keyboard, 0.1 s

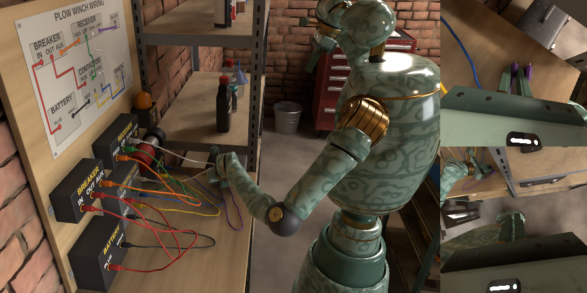R 310 376 1200, -34 94 2, 6 0 100, 6. L -11 779 1085, -16 76 63, 97 0 25, 13. Base. Camera 794, 0 50 87, 100 0 0

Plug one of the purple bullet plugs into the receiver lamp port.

R> z2 L> r12 s1 q1 x13
